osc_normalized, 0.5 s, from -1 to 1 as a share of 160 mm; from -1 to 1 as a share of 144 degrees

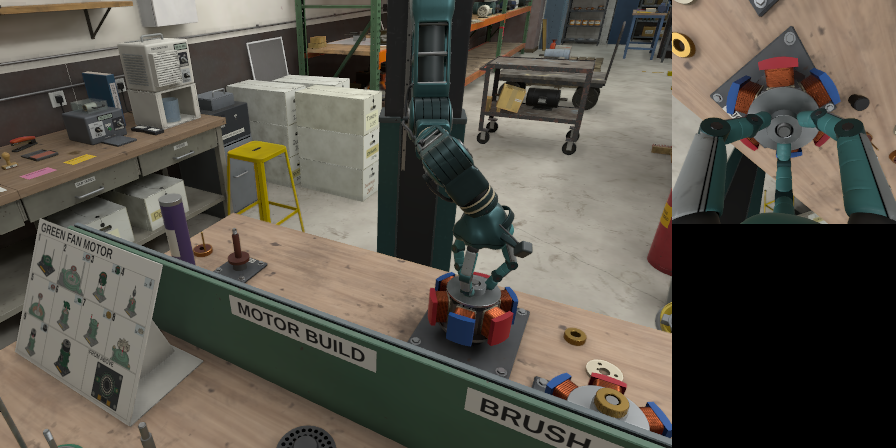R 453 108 893, 0 -1 -100, 7 -100 1, 35, tips 0 -26 151, 23 13 151, -22 13 152. Base. Camera 1159 -12 1383, -87 -17 -47, -17 98 -3

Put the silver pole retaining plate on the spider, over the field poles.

[-0.002, 0.000, -0.059, 0.000, 0.000, 0.000, 0.52, 0.000, -0.143, 0.068, 0.187, 0.106, 0.112, -0.188, 0.106, 0.112, 0.000, 0.000, 0.000]
